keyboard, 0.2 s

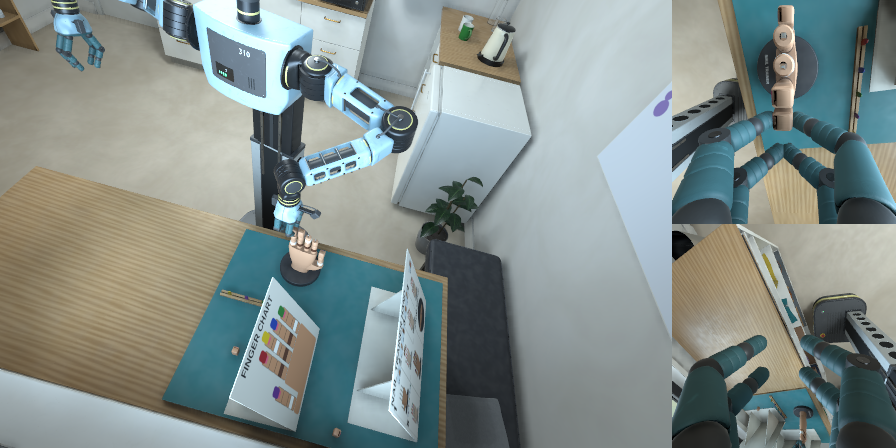R -674 641 1017, 3 98 -21, 58 15 80, 31, tips 19 -24 131, 19 24 131, -19 23 131, -19 -24 131. L -16 830 606, 2 100 4, -34 5 -94, 11, tips 19 12 129, 19 -15 130, -19 -5 130, -19 4 130. Base. Camera 1051, 12 79 60, 99 -15 0

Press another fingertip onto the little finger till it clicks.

L> f2 x11
